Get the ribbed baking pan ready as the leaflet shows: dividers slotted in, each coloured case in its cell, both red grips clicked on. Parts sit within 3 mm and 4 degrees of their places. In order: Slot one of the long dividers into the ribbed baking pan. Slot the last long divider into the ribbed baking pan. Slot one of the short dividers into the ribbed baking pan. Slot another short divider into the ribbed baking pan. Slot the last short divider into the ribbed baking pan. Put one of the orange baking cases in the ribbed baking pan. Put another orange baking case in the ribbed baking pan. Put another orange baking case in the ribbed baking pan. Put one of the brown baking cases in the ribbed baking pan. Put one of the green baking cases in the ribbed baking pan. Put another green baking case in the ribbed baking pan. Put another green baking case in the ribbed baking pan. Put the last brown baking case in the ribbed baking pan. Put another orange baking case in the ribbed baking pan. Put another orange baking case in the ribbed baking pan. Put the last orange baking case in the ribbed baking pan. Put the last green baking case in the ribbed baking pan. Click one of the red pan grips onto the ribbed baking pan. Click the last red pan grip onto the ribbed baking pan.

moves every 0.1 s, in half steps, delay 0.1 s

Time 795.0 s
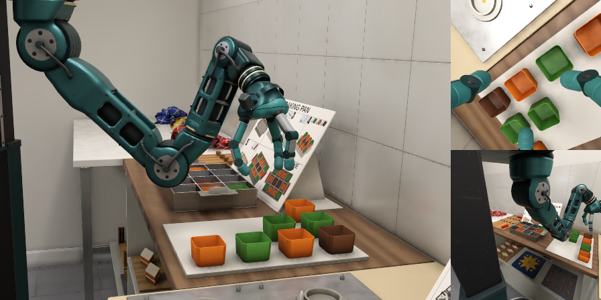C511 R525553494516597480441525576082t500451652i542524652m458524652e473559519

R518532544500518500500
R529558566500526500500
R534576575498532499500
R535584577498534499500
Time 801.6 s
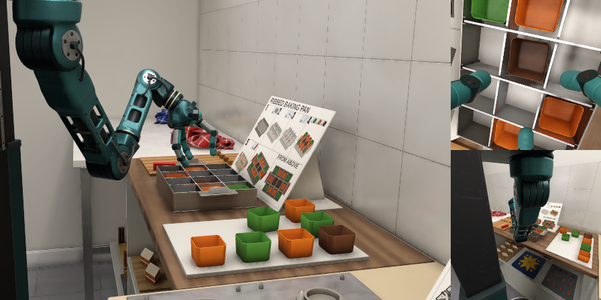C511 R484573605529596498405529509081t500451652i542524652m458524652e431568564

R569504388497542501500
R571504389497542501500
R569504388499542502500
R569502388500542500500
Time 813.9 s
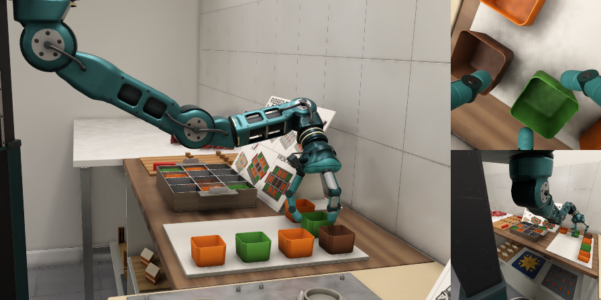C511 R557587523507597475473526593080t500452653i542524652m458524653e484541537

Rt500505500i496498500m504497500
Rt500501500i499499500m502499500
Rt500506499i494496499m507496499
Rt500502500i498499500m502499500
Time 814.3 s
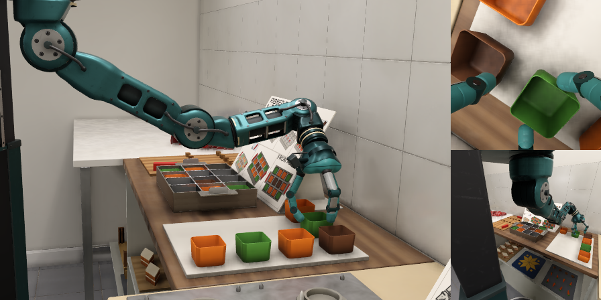C511 R557587523507597475473526593070t500457653i538522652m463521653e484541537

R500484500t500504499i495497499m505497499
R499454502t500498500i499499500m499500500
R489432526498490499500
R471428564498476499500
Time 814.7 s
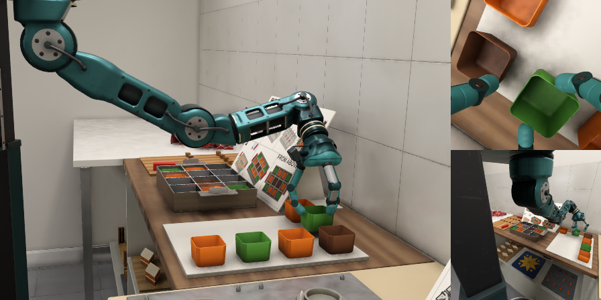C511 R556579525508597475471526592069t500458652i537522652m463521653e484541538

R453446597498464499500
R442468617498458499500
R439488626497454501500i498499501m501499500
R440496627497452501500
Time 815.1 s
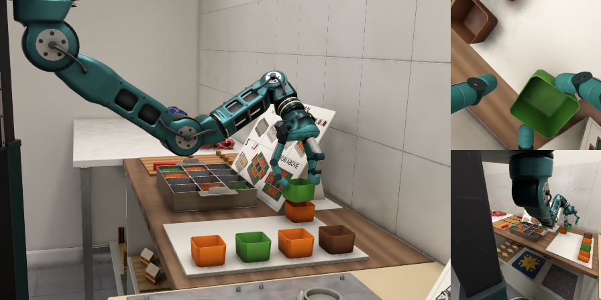C511 R546571548516596477446528580069t500457652i537522652m462522653e474550549

R441500625500452500500
R441502625500452500500i498499500
R440502627500452500500i498499499
R440500627500452500500m502499500
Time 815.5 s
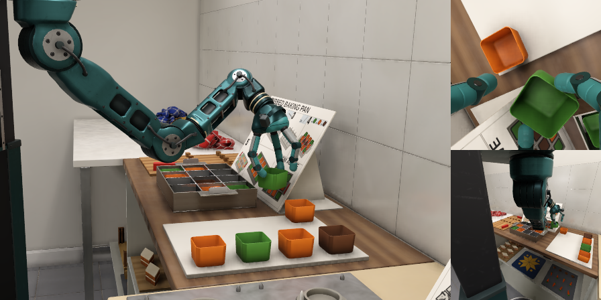C511 R534571574523596483422529556069t500457652i537521653m462522653e463555559

R440500627500454500500
R441500625501454498500
R441500625501454498500m503498499
R441500625501452498500
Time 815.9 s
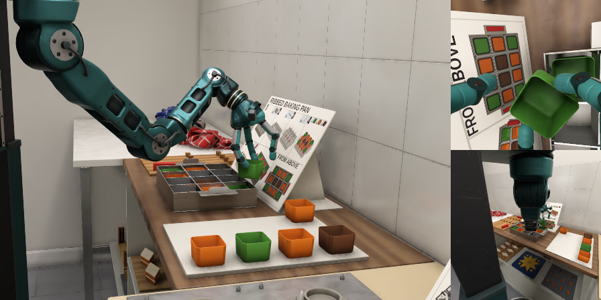C511 R522571601528596491408530527069t500457652i537521653m463522653e453556567

R441500625500452500500
R441502625500452500500
R444502624501454498500
R445504620503454499500
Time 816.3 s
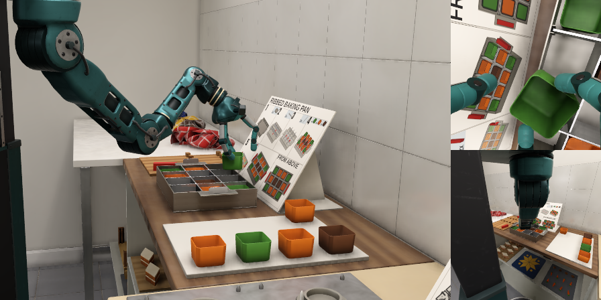C511 R510572627530595500405530495068t500457652i537521653m463521652e446553575

R453506602503460499500
R464510576503470499500
R479510545503482499500i498499499
R492506518
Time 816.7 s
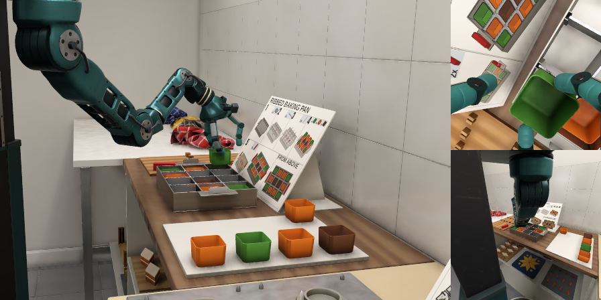C511 R502573644530595508409531474068t500457652i537521653m463521652e442550580

R498502504m502499500
hold
hold
R500520500
R500540500499498502500m503498500
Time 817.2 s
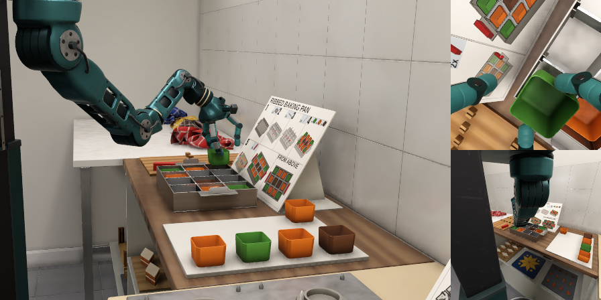C511 R502574645530595509409531474069t500457652i537521652m463521652e442550580

R501548498i497499500
R501536498
R501522498
hold
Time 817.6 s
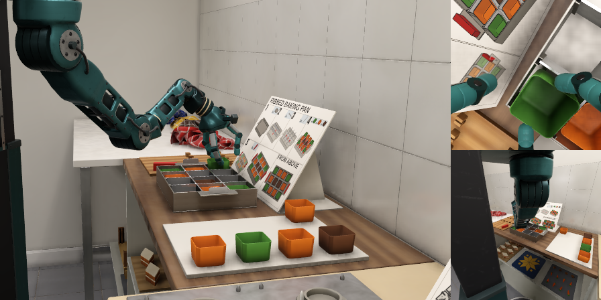C511 R502582644529595508409530473068t500457652i537521652m463521653e441553578

hold
hold
Rt500494500i503502500m497502500
Rt500493500i505503500m495503499
Ri505503500m494504499
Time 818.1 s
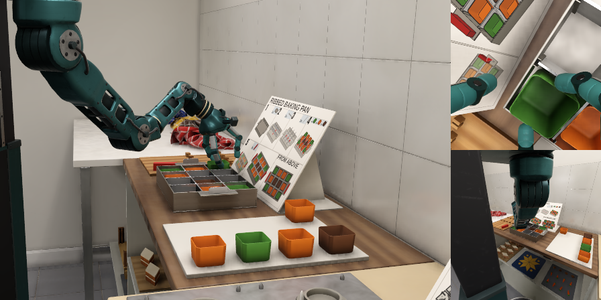C511 R502583644529595509409531473072t500454652i538522652m462522653e441553578

Rm496502500
hold
hold
R500498500
hold
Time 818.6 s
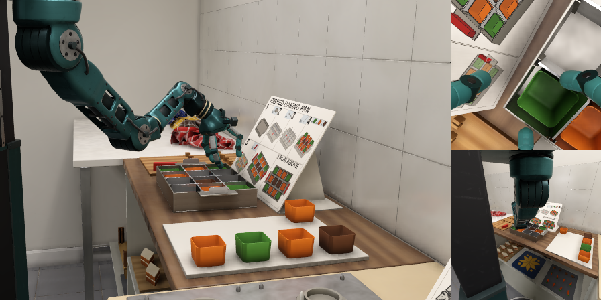C511 R502583644529595509409531473082t500451652i542524652m457525652e441553578

R500494500
R500492500
R504482491500504500500
R512470472500510500500
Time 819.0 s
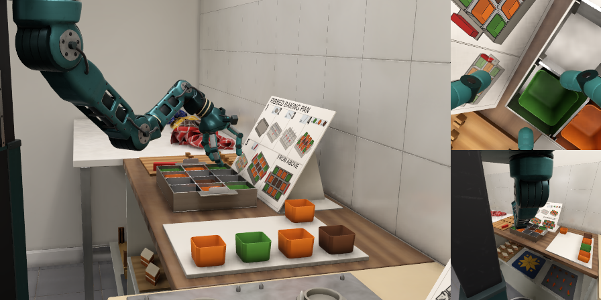C511 R502581644529595508408531474082t500451652i542524652m457525652e442552578

R525468441500518500500
R541478407500528500500
R552490381499538502500
R556496372499542502500
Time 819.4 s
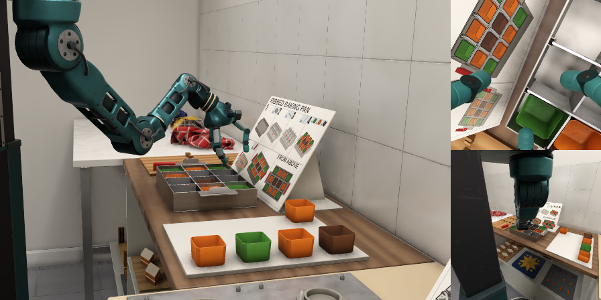C511 R509576627530595503405530491082t500451652i542524652m457525652e445556573

R556500372499542502500
R556500372499542502500
R556500372499540502500
R558500372497540501500
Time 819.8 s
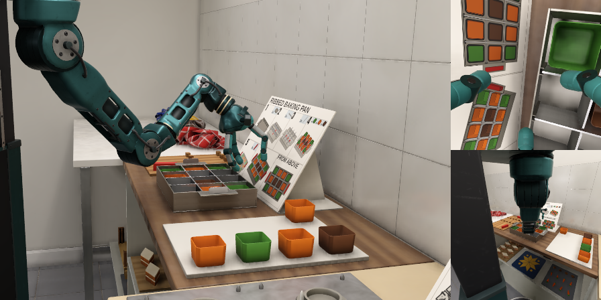C511 R521576600529596495406529520082t500451652i542524652m457525652e451560563

R556500372497540501500
R556498372499542502500
R557500370499542502500
R558500372500542500500
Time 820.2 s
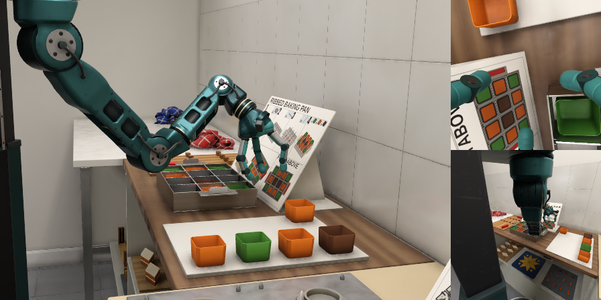C511 R532576573524596487416528546082t500451652i542524652m457525652e459560554

R558500372500540500500
R558498372500540500500
R556500372499540502500
R556500372500542500500
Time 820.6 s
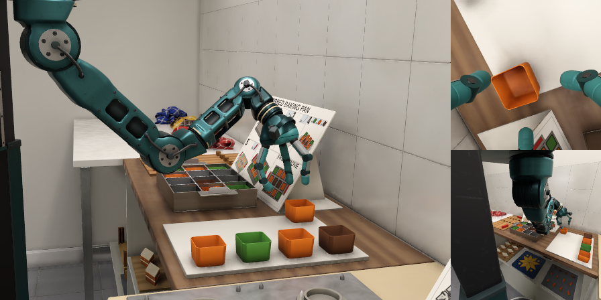C511 R544576546519596481432527568082t500451652i542524652m457525652e469557545

R556500372500542500500
R559498371500540500500
R557500374500538500500
R554502377500538500500
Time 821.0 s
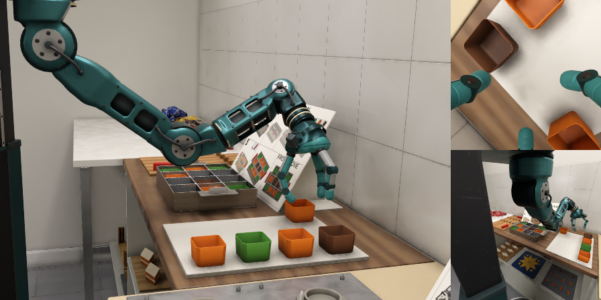C511 R555576519512597477455526585082t500451652i542524652m457525652e480548534

R547506394500534500500
R535508421501526498500
R520508452501516498500
R508504482
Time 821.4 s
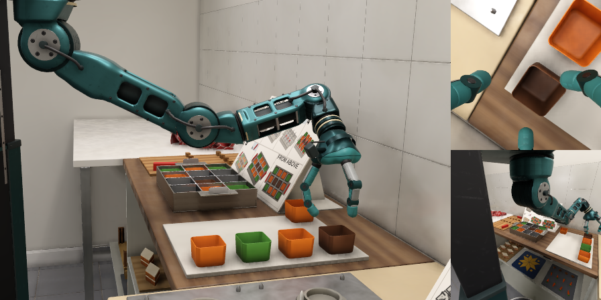C511 R563578502507597476472525593082t500451652i542524652m457525652e489537526

R502500496
hold
hold
R502522501497500501500
